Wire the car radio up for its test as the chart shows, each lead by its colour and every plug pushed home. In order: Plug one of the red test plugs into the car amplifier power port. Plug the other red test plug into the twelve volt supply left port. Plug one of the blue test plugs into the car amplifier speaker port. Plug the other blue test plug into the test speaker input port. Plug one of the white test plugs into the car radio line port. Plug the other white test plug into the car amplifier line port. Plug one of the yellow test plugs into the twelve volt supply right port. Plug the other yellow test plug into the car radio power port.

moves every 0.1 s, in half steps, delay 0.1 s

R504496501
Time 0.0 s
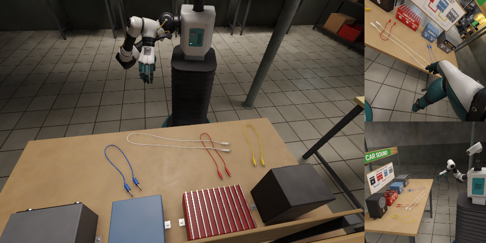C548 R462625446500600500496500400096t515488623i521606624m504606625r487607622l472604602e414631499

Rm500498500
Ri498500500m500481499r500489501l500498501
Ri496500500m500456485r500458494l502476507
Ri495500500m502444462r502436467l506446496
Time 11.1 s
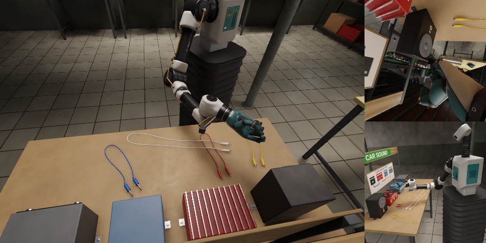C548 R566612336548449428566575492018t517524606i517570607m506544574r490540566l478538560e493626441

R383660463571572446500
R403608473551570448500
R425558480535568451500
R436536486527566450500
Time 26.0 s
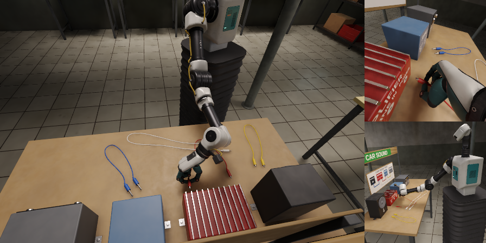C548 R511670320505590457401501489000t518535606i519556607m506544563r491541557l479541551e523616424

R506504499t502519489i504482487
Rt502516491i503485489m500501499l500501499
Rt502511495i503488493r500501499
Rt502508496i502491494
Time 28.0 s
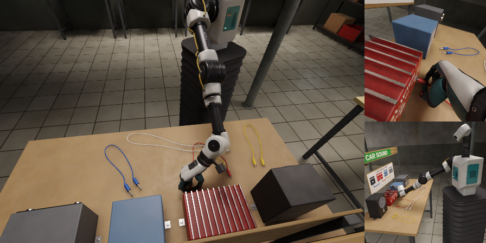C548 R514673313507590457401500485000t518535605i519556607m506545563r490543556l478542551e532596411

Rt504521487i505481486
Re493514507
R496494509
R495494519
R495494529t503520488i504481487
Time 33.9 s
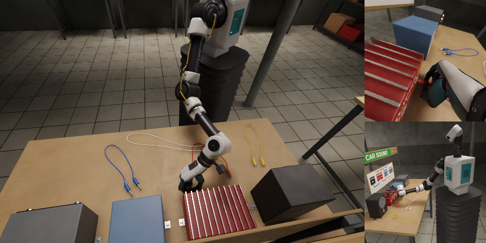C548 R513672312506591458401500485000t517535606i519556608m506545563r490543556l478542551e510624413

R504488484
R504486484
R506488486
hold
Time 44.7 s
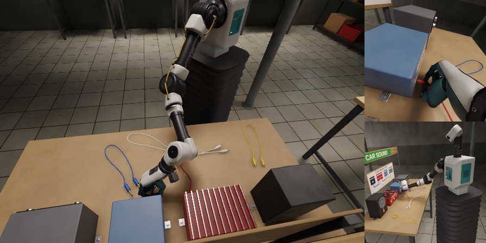C548 R476672306502590457400500494001t518534606i519555608m507546563r490543556l477542550e492614408

Rt505522486i505479485
hold
hold
R502488490i505480484
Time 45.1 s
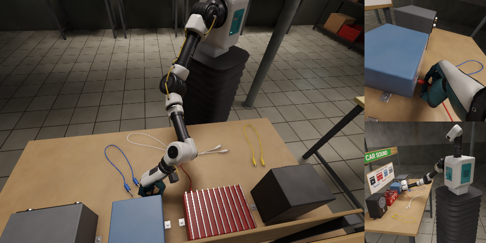C548 R476672306503590457400500494001t517534606i519555608m507546563r490543556l477542550e493614408

R502486486
R502486484
R504488482
hold
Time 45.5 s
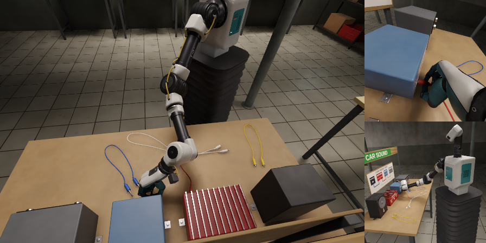C548 R475671305502591458400500494001t516534606i519555608m507546563r490543556l477542550e494613407

R504488486
R506488490
R506488490
R506490490
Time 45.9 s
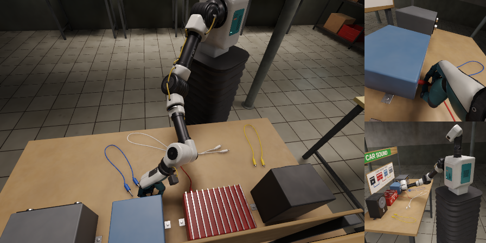C548 R476671304503591458400500494001t516535606i519555608m507546563r490543556l477542550e495613406

hold
R506492488
hold
R504492488
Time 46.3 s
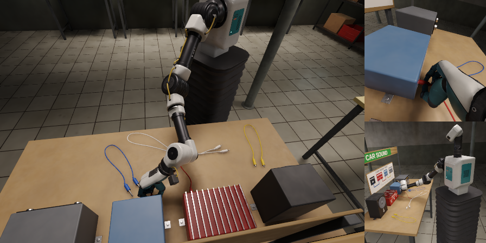C548 R476671304502591458400500494001t516535606i519555608m507546563r490543556l477542550e495613406

R502492488
hold
R502490486
R502488486t505522486i505479484
R502488488
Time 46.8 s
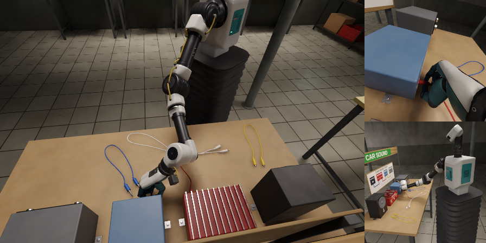C548 R476671304502591458400500494001t516535606i519555608m507546563r490543556l477542550e496613406

R502490494
R502492500
R502494504
R500494506
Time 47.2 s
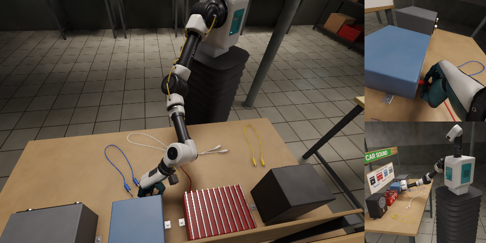C548 R476671304503590457400500494001t516535606i519555609m507546563r490543556l477542550e494613406

hold
hold
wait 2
Rt503518489i504484488
R500492504t501506497i501494497
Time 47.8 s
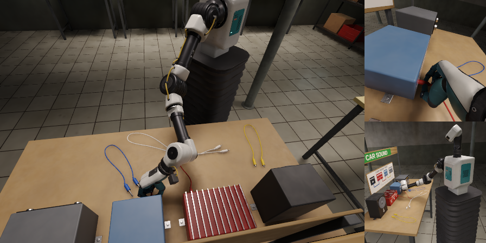C548 R476671304503590457400500494001t516534607i519555609m507546563r490543556l477542550e493613407

R500490504t500499500i500501500
R500488504t500496501i500503500
R500480506t500495500i499505499
R500474510t500489499i499513499m500499505r500498503l501498502
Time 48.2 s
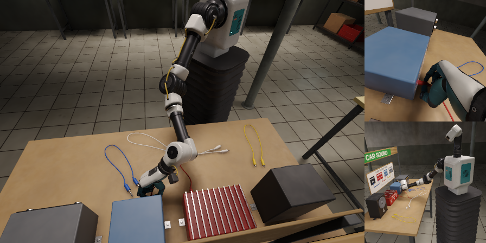C548 R475670305502590457400500494005t516532607i519557609m507546563r490543556l477542550e492613407

R500468514t501494499i499511499m500499506r500499503l501498505
R500464514m500500506r500498507l501497505
R500474510t501501500i500502500m500500506r500499504l501499505
Rm500499505
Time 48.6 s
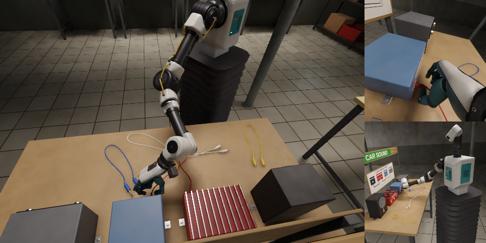C548 R475664307502590457400500494017t517525606i517568608m507545569r490541561l478539555e486610409

Rt500501500m500499504r500500502l500501503
R502496502i500499500l500500502
Rr500500502
Rr500500502l501500501 B502501495
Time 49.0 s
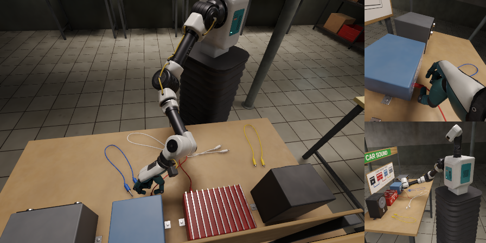C548 R475664307503590457400500494016t517526607i517568608m507544574r490541564l478539558e485609409

B506502481
B511504463
Rr500499501 B514505450
B515505449
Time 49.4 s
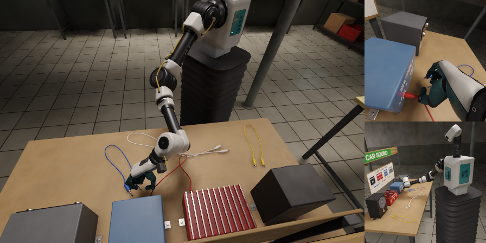C548 R464664312499590457400500502015t517526607i517568608m507544574r490541565l479539559e482609412

B512504458
B507503474
hold
hold
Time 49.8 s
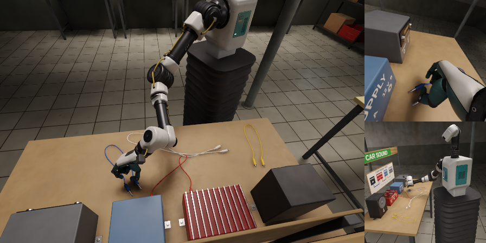C548 R450664320495590457401500512015t517526607i517568608m507544574r490540566l479539559e477609419

hold
R502500510498482500500 B500500500
R507508515498460500500
R508518525498442500500
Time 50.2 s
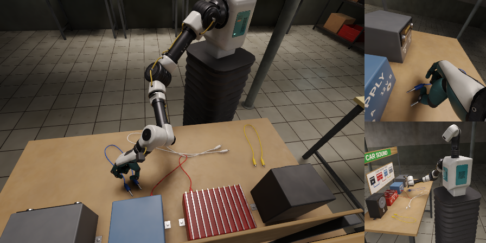C548 R450665321498590456400500504015t517526607i517568608m507544574r490540566l479539559e475609421

R509524529498436500500
R509524527498442498500
R509518519500452498500
R508510511500468498500
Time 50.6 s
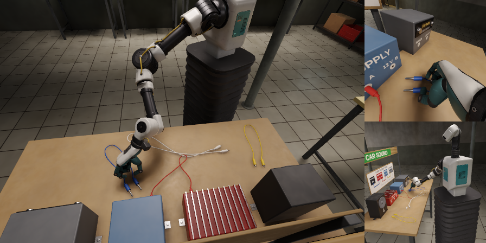C548 R452670326516589458407500464015t517526607i517568608m507544574r490540566l479539559e460598430

R505502505500484500500
R503498504500494500500
hold
hold
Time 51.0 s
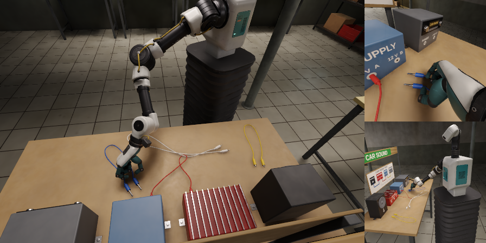C548 R453671327521589461412500453015t517526607i517568608m507544574r490540566l479539559e458594431

hold
hold
R508512488
R515528479498502502500
R518528487
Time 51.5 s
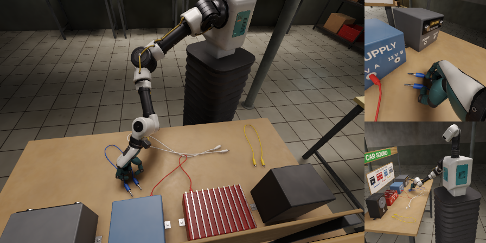C548 R453673326521589460412500453015t517526607i517568608m507544574r490540566l479539559e459596432

R516514499
R511506506500500500500
R510506509
R510506510
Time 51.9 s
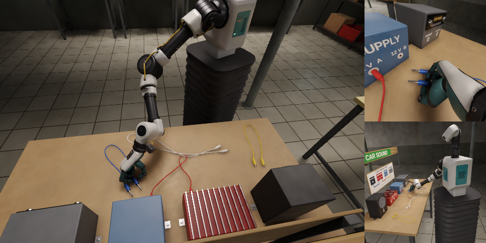C548 R456677325520589460411500454015t517526607i517568608m507544574r490540566l479539559e465605432

R510506510
R509508507
R507508505
R505504503
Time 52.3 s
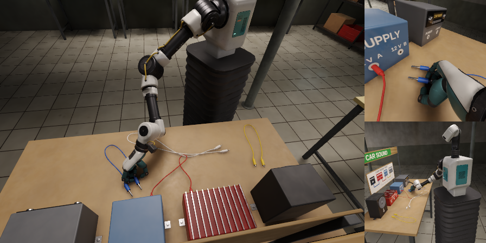C548 R457680326521589460411500454015t517526607i517568608m507544574r490540566l479539559e465607433

hold
hold
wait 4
R500500500t500505500i500495500
hold
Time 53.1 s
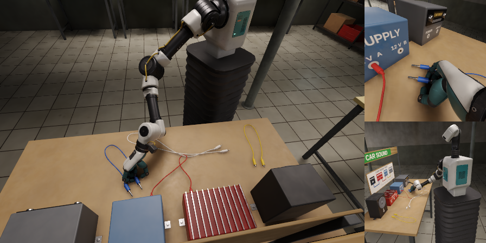C548 R457680327521589460411500454015t518526606i517568608m507544574r490540566l479539559e466608433

R502502502i501495500
Ri501495500
Ri500495500
Rt499498500i500495500
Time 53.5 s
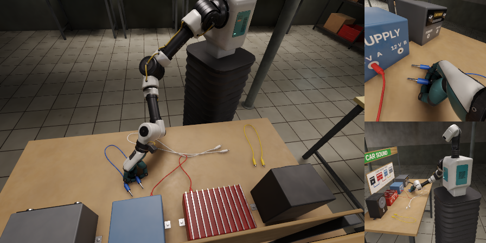C548 R457680327521589460411500454008t518531606i518562608m507544574r490540566l479539559e466608433

Rt499497500i500495500
Rt499501500i500499500
Rt500506498i501497498m500500498r500501498l500500499
Rt500510497i501495497m500500497r500500497l500500497
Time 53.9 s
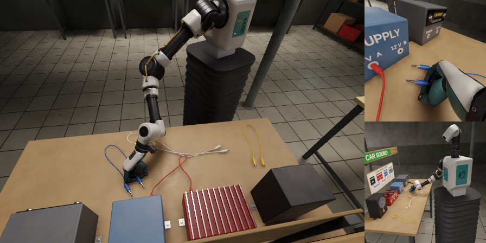C548 R457680326520589460411500454007t518529606i518557608m507544574r490540566l479539559e466608433

Rt501509497i502493496m500500497
Rt500509497i501491496m500500497r500500497
R500490502t501514494i502486493m500500497r500500497l501501498
R500472502t502520488i504481487m500500497l501501498
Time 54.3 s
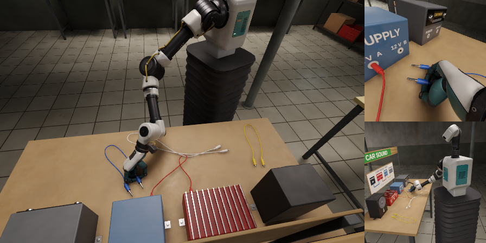C548 R457680327521589460411500454003t518533606i519558607m507544570r490540563l479539557e466608433

R514444502500502500500t502519488i504482488m500500497r500500497l501501498
R540416507500506500500t502517491i502485492m500500497l500500498
R573416514500510500500t501512494i502489495m500500497r500501497l500500498
R605430521500512500500t501514493i503487494m500500497l500500498
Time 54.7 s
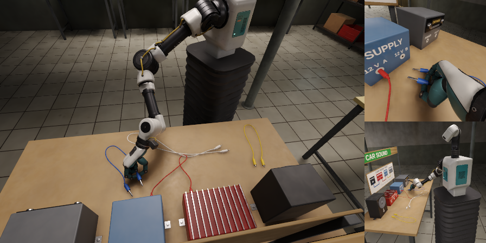C548 R460671327520589459410500456002t518534606i519557607m507544566r490540560l479540554e459597432

R626450523500514500500t501516491i503485491r500501498l500501498
R634462524500514500500t502519489i503483489m500501498
R636474521500512500500t502521487i504481487r499501499
R637482519500512500500t503522485i505480486l500501499
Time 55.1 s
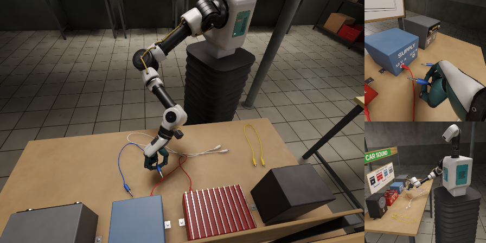C548 R483660332516589457407499465002t518534607i519557608m507544563r490541557l478541552e463602432

R641490516500512498500r500501499
R643496516500514498500r500501499
R640504512500514500500r500501499
R639510509500514500500
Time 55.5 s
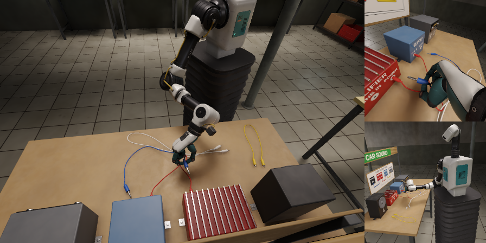C548 R510658336512589456404500473002t519534606i518557608m507545563r490542556l478542551e494629435

R636522501498514500500t502518489i504483489r500501499
R624538489498512500500t501515491i503486491
R600550477498510500500t500511494i502490495m500500499
R557554466i502489494
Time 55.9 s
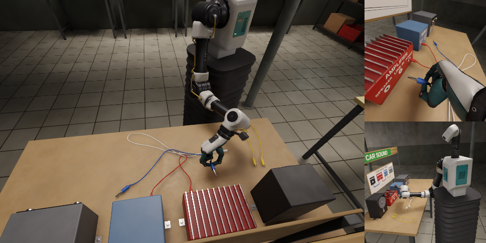C548 R538663335507589455401499483002t519534607i518557608m507545563r490543555l478542551e529636435

R521544470500504498500
R504524485t501514492i503486492m500500501
Rt502516490i504485491
R500496502t501512493i502488494m500501500
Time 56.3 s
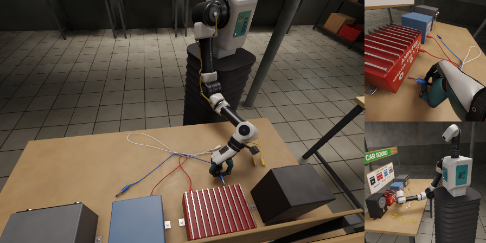C548 R545672330506589454401500486003t518534607i518557608m507545562r490543555l478542551e538633430

Rt501511494i502490495
hold
R500498502m500499500
hold
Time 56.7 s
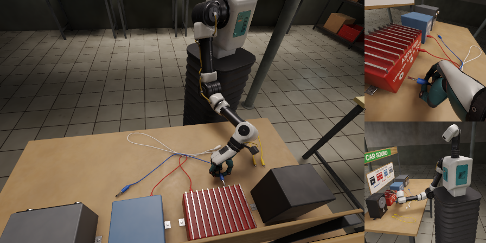C548 R546672329506589454401500486003t518534607i518557608m507546562r490543555l478542551e538633430

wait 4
R501496504
hold
hold
R500496502
hold
R502494500
R507494493502504502500
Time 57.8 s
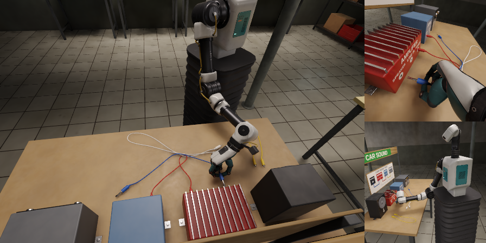C548 R545672330506589454401500486003t518534607i518557608m507545562r490543555l478542551e538633430

R512492486506510501500
R511494484
R506494485
R502496489
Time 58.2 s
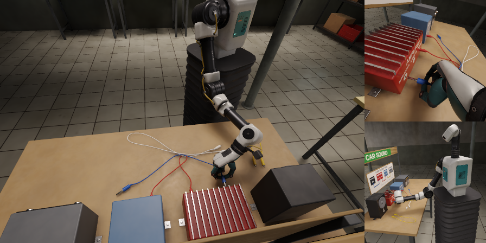C548 R547672327504590456400500491003t518534607i518557608m507545562r490543555l478542551e541630425

R501496492
R501496494500500500500
R503496491
R503496491
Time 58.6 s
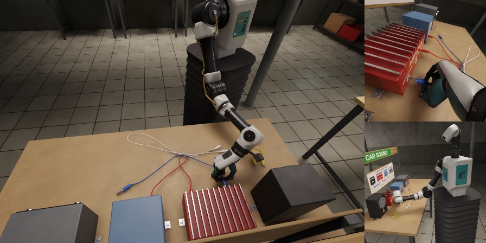C548 R547672324504590457400500491003t518534607i518557608m507545562r490543555l478542551e542629423

R501496494
hold
R500494500
hold
